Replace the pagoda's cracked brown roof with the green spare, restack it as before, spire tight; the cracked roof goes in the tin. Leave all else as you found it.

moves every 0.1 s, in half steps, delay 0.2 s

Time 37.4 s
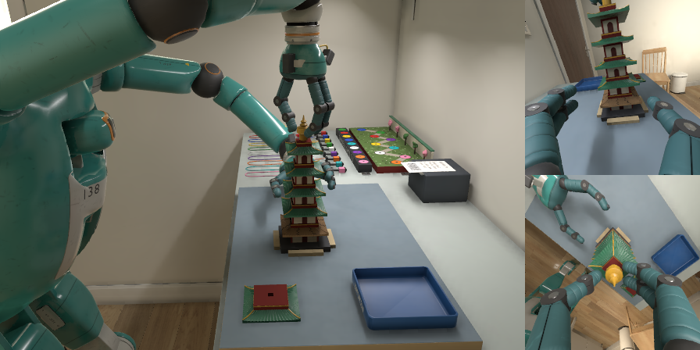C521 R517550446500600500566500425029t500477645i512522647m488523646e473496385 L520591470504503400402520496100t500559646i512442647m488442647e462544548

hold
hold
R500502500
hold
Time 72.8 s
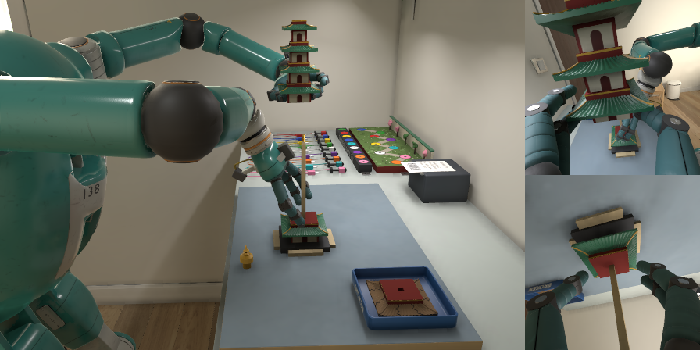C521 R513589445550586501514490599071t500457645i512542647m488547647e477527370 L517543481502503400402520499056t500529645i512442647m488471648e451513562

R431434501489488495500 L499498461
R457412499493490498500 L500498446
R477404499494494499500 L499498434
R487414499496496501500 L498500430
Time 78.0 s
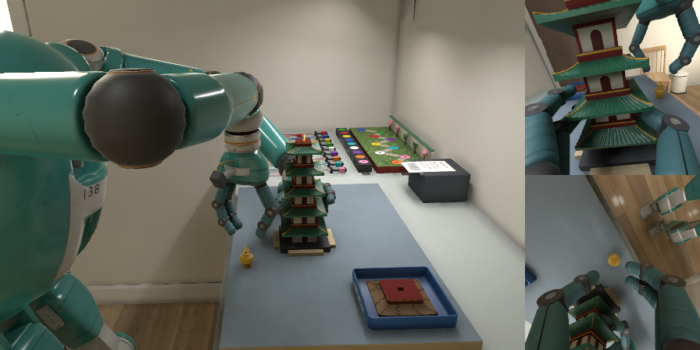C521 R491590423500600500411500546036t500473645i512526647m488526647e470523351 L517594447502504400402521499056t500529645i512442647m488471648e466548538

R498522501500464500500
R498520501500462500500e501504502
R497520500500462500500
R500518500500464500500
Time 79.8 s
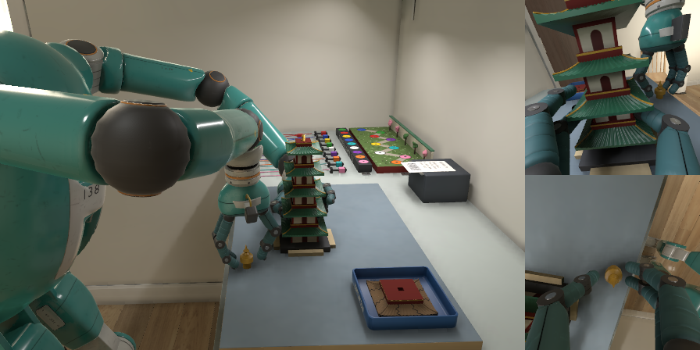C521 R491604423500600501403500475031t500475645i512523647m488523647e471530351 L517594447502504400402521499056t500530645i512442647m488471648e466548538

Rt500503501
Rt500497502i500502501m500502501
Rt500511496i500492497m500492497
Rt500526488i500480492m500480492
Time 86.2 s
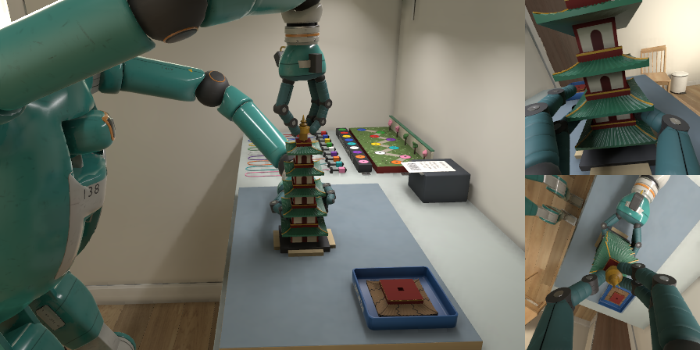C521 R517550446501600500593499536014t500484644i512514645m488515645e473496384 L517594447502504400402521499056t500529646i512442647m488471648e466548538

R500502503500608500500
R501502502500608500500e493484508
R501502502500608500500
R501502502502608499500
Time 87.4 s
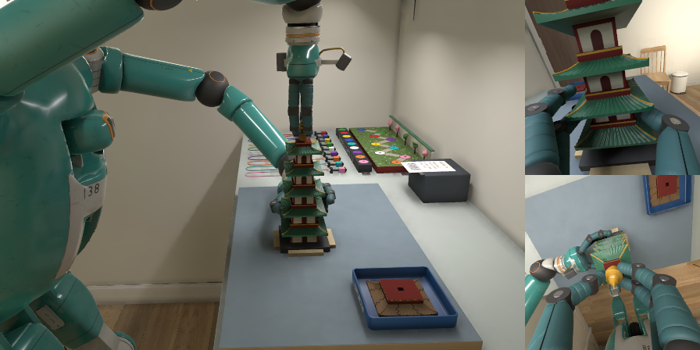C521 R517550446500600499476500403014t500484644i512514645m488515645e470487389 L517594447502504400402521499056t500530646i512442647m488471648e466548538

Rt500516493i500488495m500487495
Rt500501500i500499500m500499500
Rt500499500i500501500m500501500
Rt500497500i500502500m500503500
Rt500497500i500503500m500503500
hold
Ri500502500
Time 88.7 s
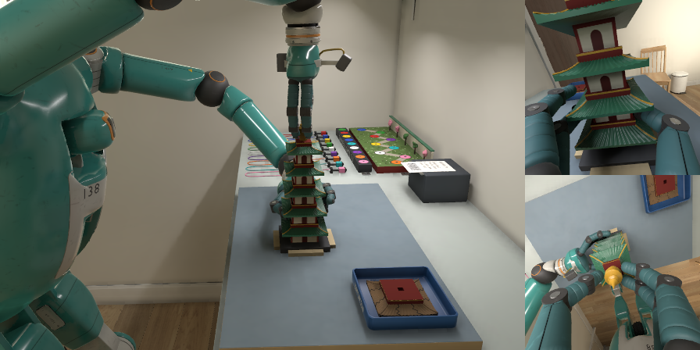C521 R518551446501600499475500403025t500479645i512521646m488521646e470487388 L517594447502504400402521499056t500530646i512442647m488471648e466548538

R498500501500390500500
R497502500500388500500
R497500500500388500500e508514494
R500500500500388500500
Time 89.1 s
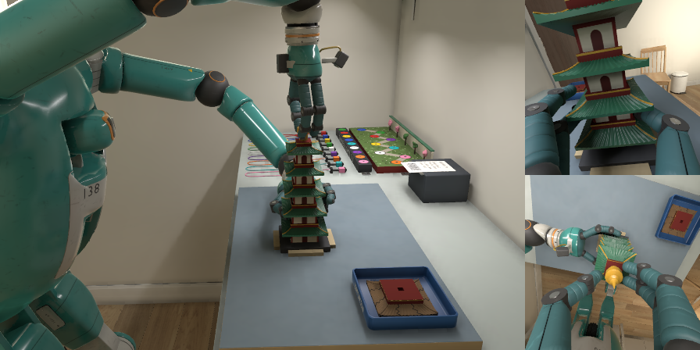C521 R517551446501600500547500412028t500477645i512522646m488522647e471491386 L517594447502504400402521499056t500530646i512442647m488471648e466548538

R499500498498388501500
R499500498499390498500e505512494
R499500498499390498500
R499500498500388500500
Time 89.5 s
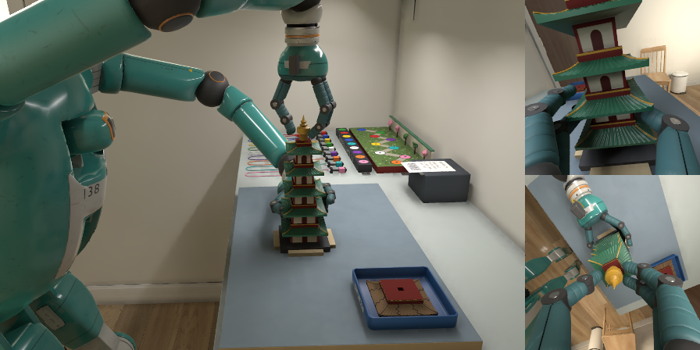C521 R517550446500600500594500466029t500477645i512522646m488522647e472494385 L517594447502504400402521499056t500530646i512442647m488471648e466548538

R500500497498388501500e505516496
R502500499498388501500
R502500499500388500500e503506500
R502504499500388500500
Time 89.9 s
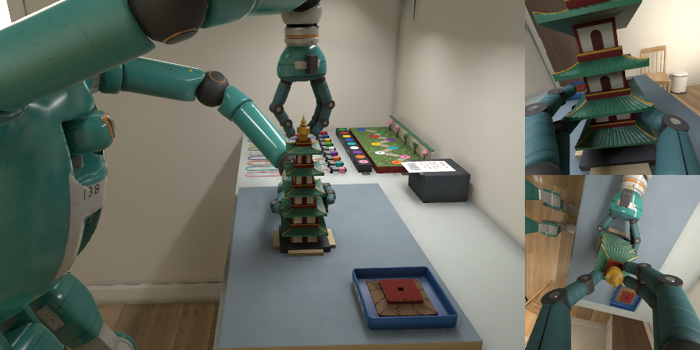C521 R517550445500600500583500555029t500477645i512522646m488522647e474497384 L517594447502504400402521499056t500530646i512442647m488471648e466548538

R502498499499388498500
R502500499499388498500
R500500500500390500500e504508502
R501500502498390501500
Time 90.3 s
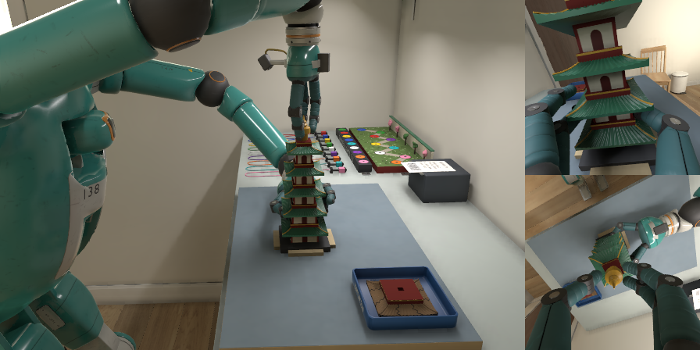C521 R517550445500600500515500599029t500477645i512522646m488522647e475500383 L517594447502504400402521499056t500530646i512442647m488471648e466548538

R501498502499388498500
R501502502500388500500
R503500500500388500500e504506505
R501500502499388498500
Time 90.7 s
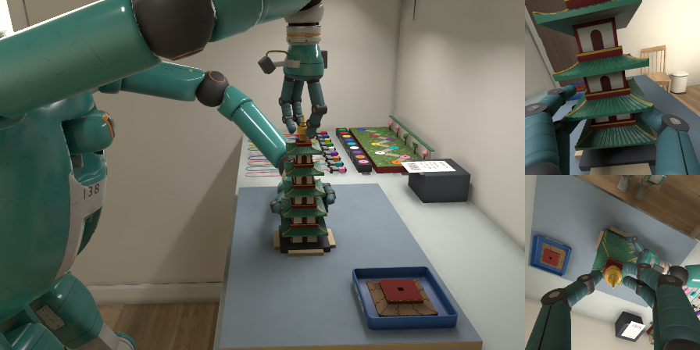C521 R517550445500600500445500584029t500477645i512522646m488522647e475502384 L517594447502504400402521499056t500529646i512442647m488471648e466548538

R501500502499388498500
R501502502498414501500
R500500500498458501500
hold
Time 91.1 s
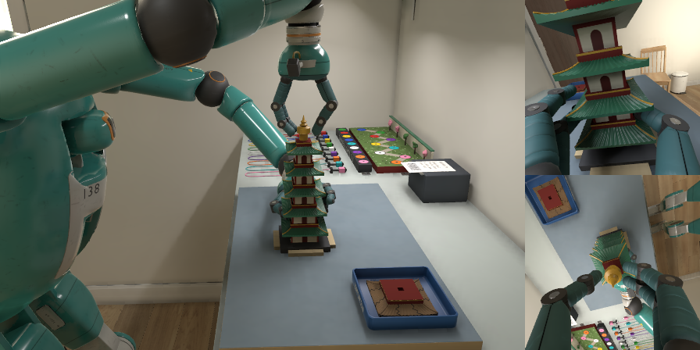C521 R518550446500600500401500516029t500477645i512522646m488522647e476504384 L517594447502504400402521499056t500529646i512442647m488471648e466548538

R500500500
hold
Rt500505500i500496500m500495500
hold
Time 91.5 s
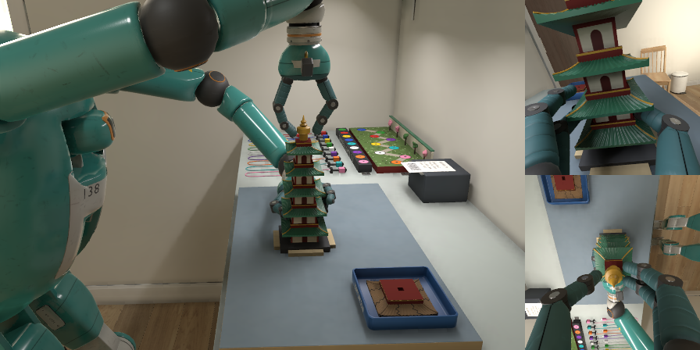C521 R518550446500600499400500497029t500477645i512522646m488522647e476505385 L517594447502504400402521499056t500530646i512442647m488471648e466548538

Ri500496500m500495500
Rt500505500i500496500m500495500
Rt500505500i500496500m500495500
Rt500499500i500495500m500499500
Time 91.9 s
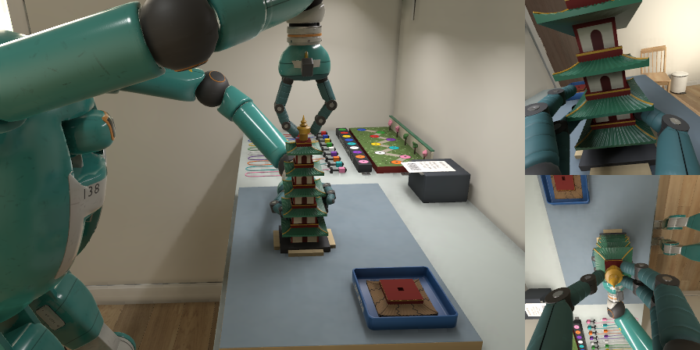C521 R518550446500600499400500498019t500482646i512518646m488517647e476505385 L517594447502504400402521499056t500530646i512442647m488471648e466548538

Rt500506498i500496499m500494498
Rt500519490i500486494m500485493
Rt500530484i500479490m500477489
Rt500524488i500483493m500482492
R500498500502524499500t500524488m500482492
R499498498502568499500t500524488i500482492m500481492e498488497
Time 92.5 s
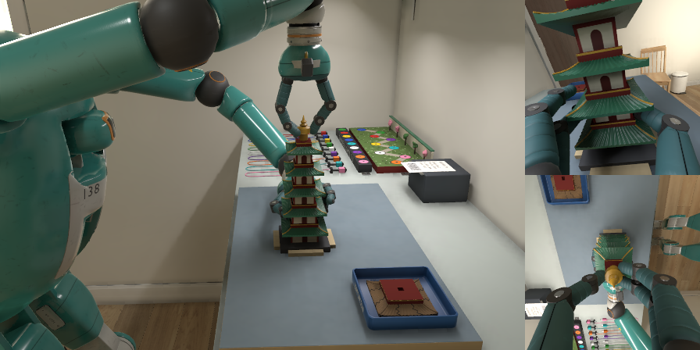C521 R518551446500600499400500498014t500484645i512516646m488515646e476505385 L517595447502504400402521499056t500530646i512442647m488471648e466548538

R499498498500600500500t500525488
R499498498500610500500t500525487i500481492m500480492
R499500498502612499500t500527486i500480491m500479491e498488497
R499500498502612499500t500530483i500477489m500476489
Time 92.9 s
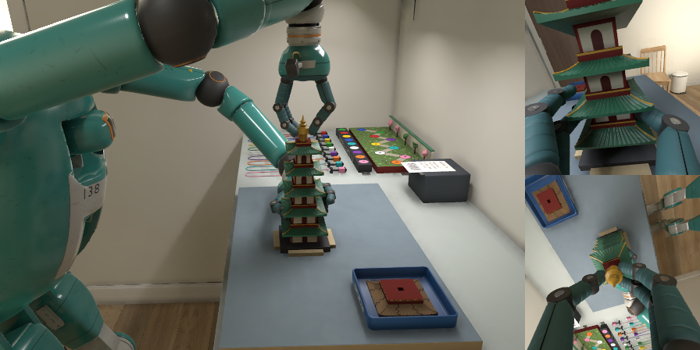C521 R518551445500600499408500540014t500484645i512516646m488515646e476503384 L517594447502504400402521499056t500530646i512442647m488471648e466548538

R499498498501612502500t500532482i500476488m500475488
R497498500501612502500e496486501
R497500500500612500500t500531482
R498500501500612500500
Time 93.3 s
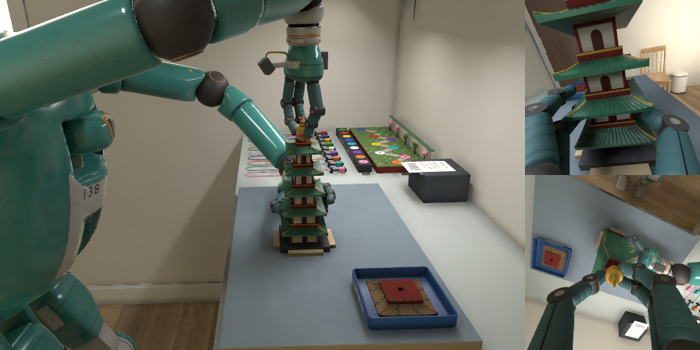C521 R517551445499600500478500597014t500484645i512516646m488514646e475501384 L517594447502504400402521499056t500530646i512442647m488471648e466548538

R498500501500612500500e497488502
R497498502500612500500
R497500502502612499500e493482498
R498500501502612499500
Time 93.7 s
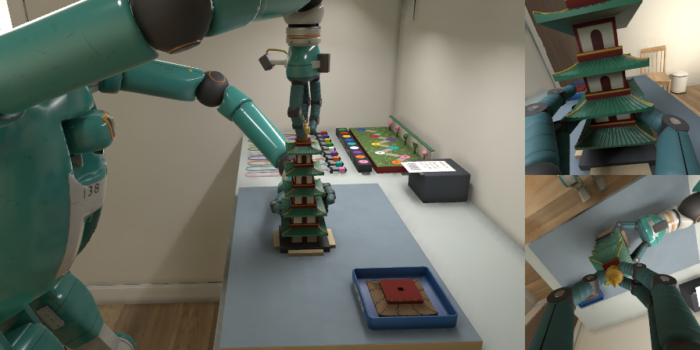C521 R517551445500600500557500582014t500484645i512516646m488515646e474498384 L517595447502504400402521499056t500529646i512442647m488471648e466548538

R498500501501612502500
R500500503501612502500e492484503
R500498503500612500500
R500498503500612500500
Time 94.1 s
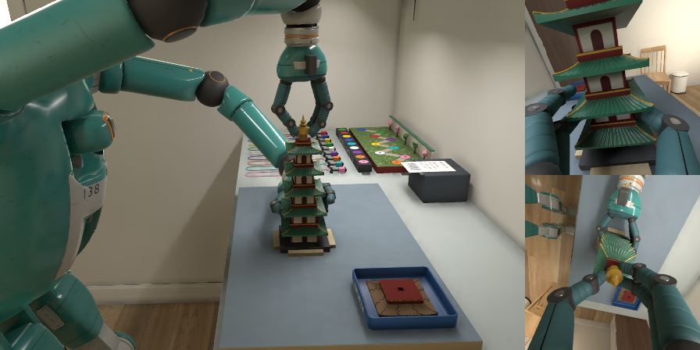C521 R517551445500600500597500523014t500484645i512516646m488515646e473496384 L517594447502504400402521499056t500529646i512442647m488471648e466548538

R501500502500612500500e492484506
R503500500500612500500
R501498502502612499500
R501500502502612499500e491482504
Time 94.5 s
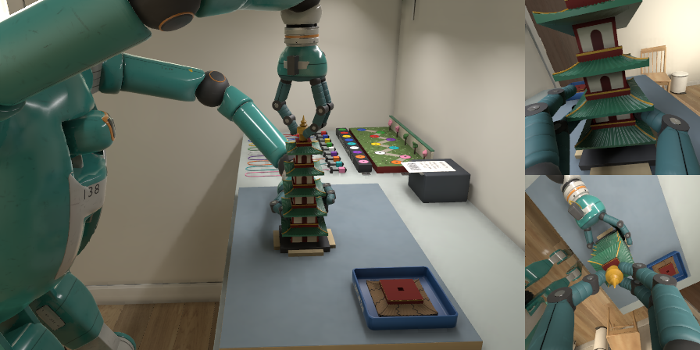C521 R517551446500600500582500443014t500484645i512516646m488515646e472492386 L517594447502504400402521499056t500530646i512442647m488471648e466548538

R503500500500612500500
R503498500501612502500
R502498499500586500500e491484509
R502498499500542500500
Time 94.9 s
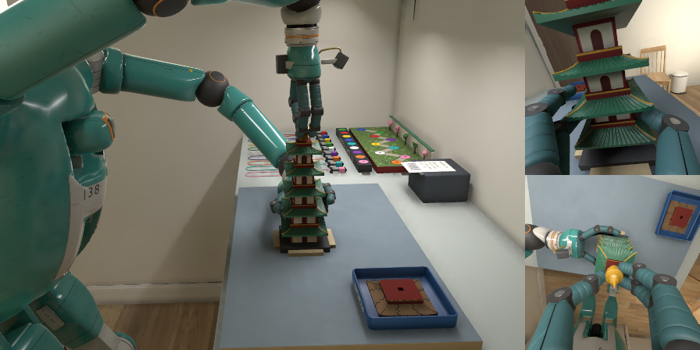C521 R517551446500600499503499400014t500484645i512516646m488515646e470488388 L517595447502504400402521499056t500529646i512442647m488471648e466548538

R500500500502512499500
hold
hold
Rt500517493i500487495m500487495
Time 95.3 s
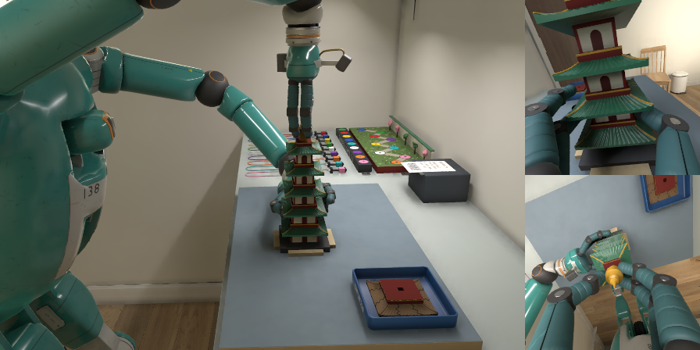C521 R517551446501600500474500404014t500484645i512516646m488514646e469487388 L517595447502504400402521499056t500529646i512442647m488471648e466548538

R500498500t500501500i500499500m500499500
Rt500499500i500501500m500501500
Rt500498500i500502500m500502500
Rt500497499i500503499m500503499
Rt500497499i500504499m500504499
Rt500497500i500504500
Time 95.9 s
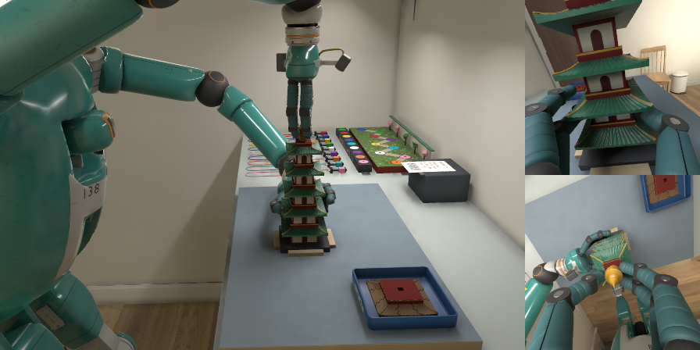C521 R517551446501600500474500403019t500482645i512518646m488517647e469487388 L517595447502504400402521499056t500529646i512442647m488471648e466548538

Rt500498500i500502500m500503500
Ri500501501m500502501
Rt500498501m500502501
R500500500498476501500
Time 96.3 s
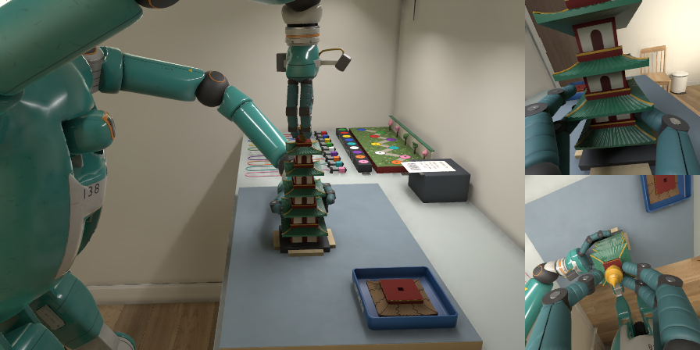C521 R517551446501600500474500403026t500478645i512522646m488521646e469487388 L517595447502504400402521499056t500529646i512442647m488471648e466548538

R500500500498430501500
R497502500500398500500
R497502500500390500500i500501500e506514488
R499500498500390500500
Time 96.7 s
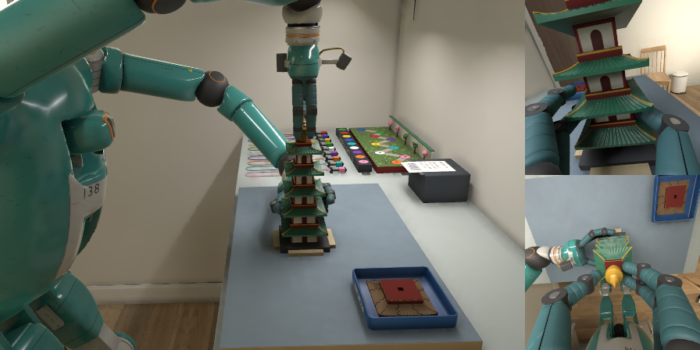C521 R517551446500600500507500400028t500477646i512522647m488522647e470488388 L517595447502504400402521499056t500529646i512442647m488471648e466548538

R498500501500388500500
R499500498500388500500e505512494
R499500498500388500500
R499498498499388498500
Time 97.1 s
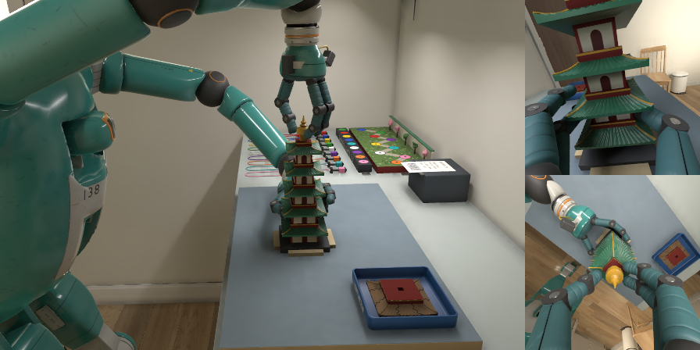C521 R517551446500600500579500438029t500477646i512523647m488522647e472492386 L517595447502504400402521499056t500529646i512442647m488471648e466548539

R500502497499388498500
R502500499500390500500e505512496
R500500497498390501500
R502500499500388500500
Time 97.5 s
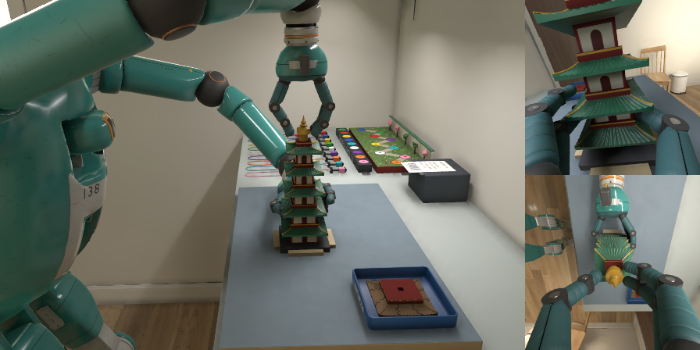C521 R517551445500600501599500517029t500477646i512523647m488522647e473495384 L517595447502504400402521499056t500529646i512442647m488471648e466548538

R502500499500388500500e504512499
R502500499499388498500
R501498502499388498500
R500502500498388501500e504512502
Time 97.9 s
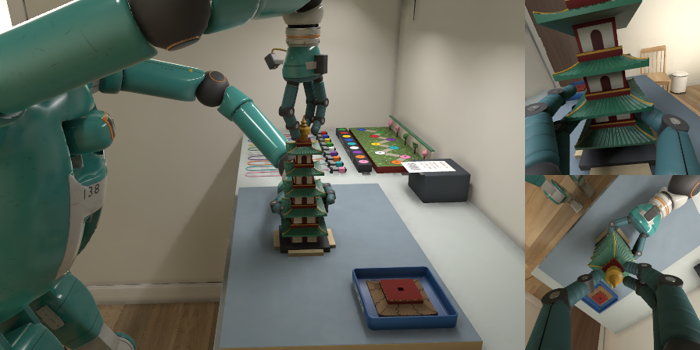C521 R517550445500600500545500589029t500477646i512523647m488522647e474499383 L517594447502504400402521499056t500530646i512442647m488471648e466548538

R502502499498388501500
R503500500500388500500
R501500502500388500500e502508503
R501500502499388498500
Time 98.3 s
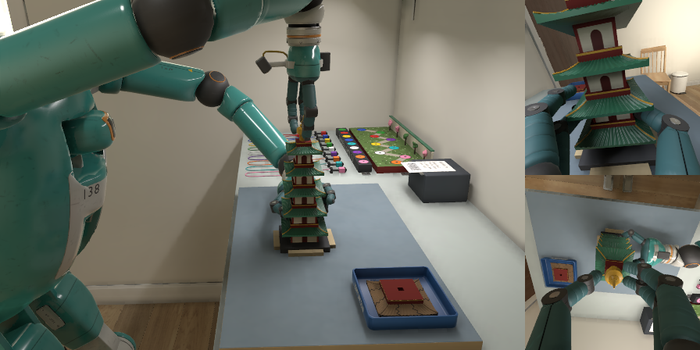C521 R517551445499600500474500597029t500477646i512523647m488522647e475501384 L517595447502504400402521499056t500529646i512442647m488471648e466548538

R501498502499388498500
R501502502500388500500
R501500502500388500500e502504503
R501500502499414498500
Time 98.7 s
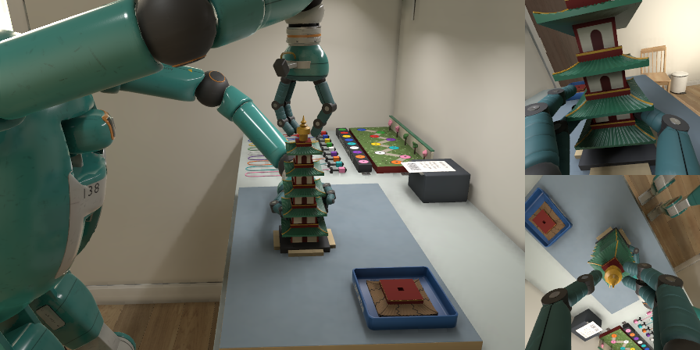C521 R518551445500600500407500536029t500477646i512523647m488522647e476504384 L517595447502504400402521499056t500529646i512442647m488471648e466548538

R500498503499458498500
hold
R500500500
hold
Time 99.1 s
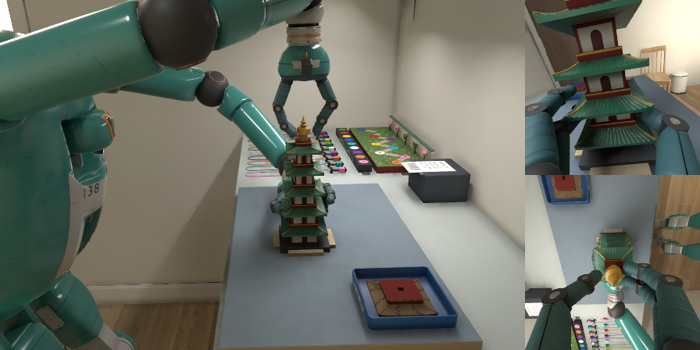C521 R518551446500600499400500497029t500477646i512523647m488522647e476504385 L517594447502504400402521499056t500529646i512442647m488471648e466548538

Rt500506500i500495500m500495500
hold
Rt500506500i500495500m500495500
Rt500506500i500495500m500495500
Rt500501500i500495500m500495500
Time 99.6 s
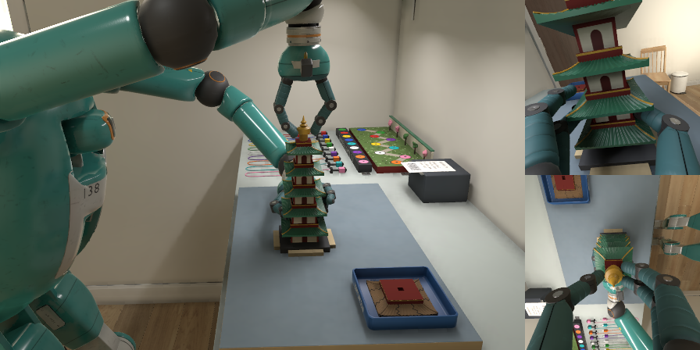C521 R518551446500600499400500498020t500481646i512519647m488518647e476504385 L517595447502504400402521499056t500529646i512442647m488471648e466548538

Rt500502499i500499500m500499500
Rt500514494i500490496m500491496
Rt500527486i500481491m500482491
Rt500535479i500474487m500474487
Rt500533480m500476488
R499498498500524500500t500532481
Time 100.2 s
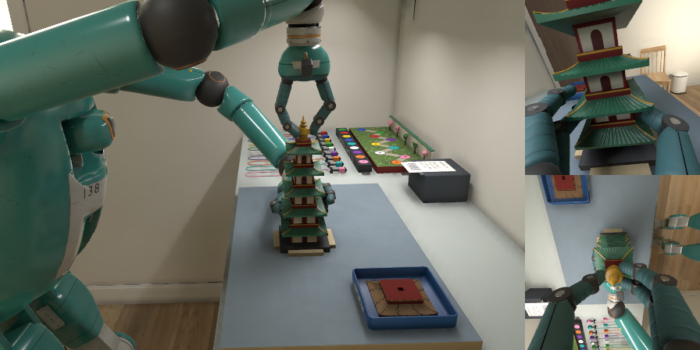C521 R518551446500600499400500498014t500484645i512516646m488514646e476504385 L517594447502504400402521499056t500530646i512442647m488471648e466548538

R499498498500568500500i500474488
R500498497500600500500e497488500
R499500498503610500500
R499500498502612499500
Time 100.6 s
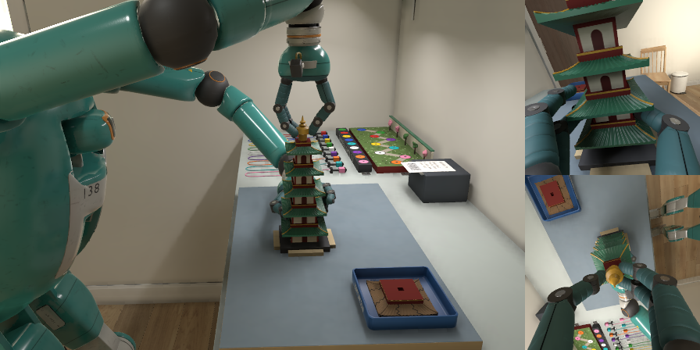C521 R518551445500600499408500540014t500485645i512516646m488514646e476503385 L517594447502504400402521499056t500530646i512442647m488471648e466548538

R499498498500612500500e496490498
R499500498500612500500
R497500500500612500500e495488496
R497498500501612502500
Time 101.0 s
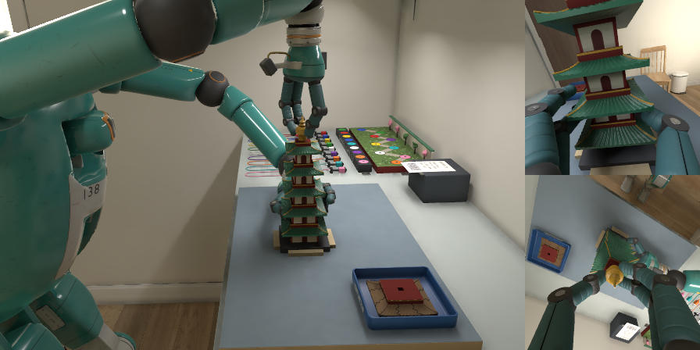C521 R518551445500600500468500595014t500485645i512516646m488514646e475502384 L517594447502504400402521499056t500530646i512442647m488471648e466548538

R498498501503612500500e497488500
R498500501502612499500
R497500502500612500500e494484502
R498500501500612500500
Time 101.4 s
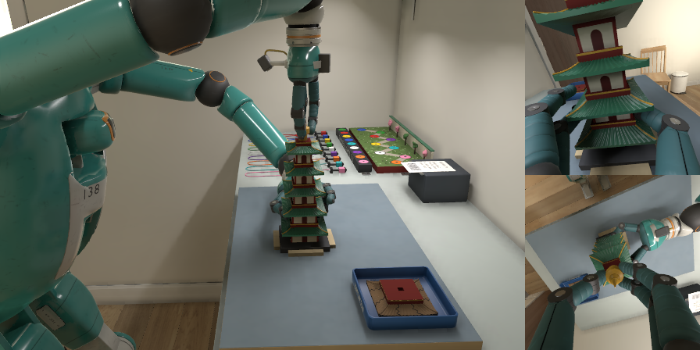C521 R517551445500600501539500592014t500485645i512516646m488514646e475500383 L517594447502504400402521499056t500530646i512442647m488471648e466548538

R500500503500612500500
R498500501501612502500e495484504
R500500503501612502500
R500498503500612500500
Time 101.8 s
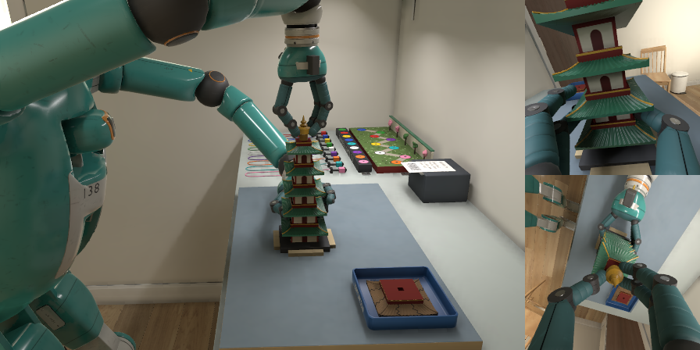C521 R517551445500600500594500533014t500485645i512516646m488514646e474497384 L517594447502504400402521499056t500529646i512442647m488471648e466548538

R501498502500612500500e493482508
R501500502502612499500
R501500502502612499500
R501500502500612500500e493486508
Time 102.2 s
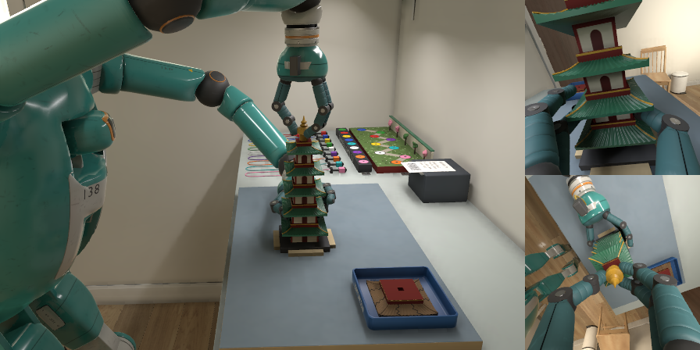C521 R517551446500600500582500443014t500485645i512517646m488514646e472492385 L517594447502504400402521499056t500529646i512442647m488471648e466548538

R503498500500612500500
R503498500501612502500e491480511
R503500500501612502500
R502500499500586500500
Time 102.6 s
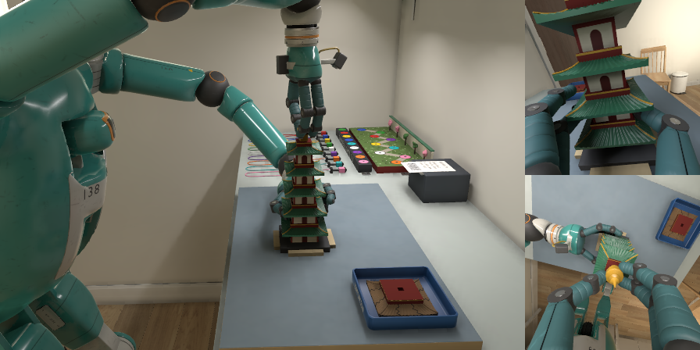C521 R517551446500600500513500401014t500485645i512516646m488514646e470489387 L517594447502504400402520499056t500529646i512442647m488471648e466548538

R500500500500542500500
R500500500500512500500
hold
hold
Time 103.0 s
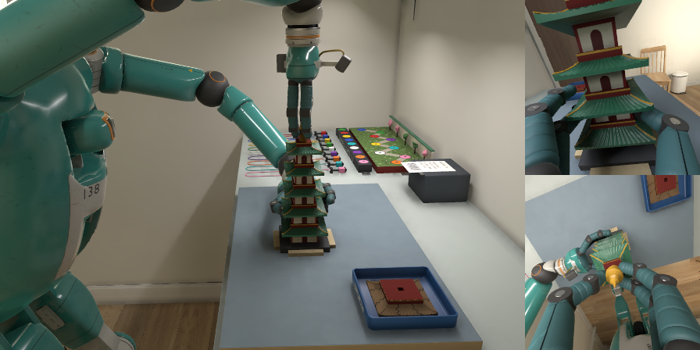C521 R517551446500600500474500403014t500485645i512517646m488514646e470488389 L517595447502504400402521499056t500529646i512442647m488471648e466548538

Rt500517493i500486495m500488496
R502498499t500499500i500499500m500499500
Rt500499500i500501500m500501500
Rt500498500i500503500m500503500
R500500500t500498500i500504500m500504500
Rt500496500i500504500m500505500
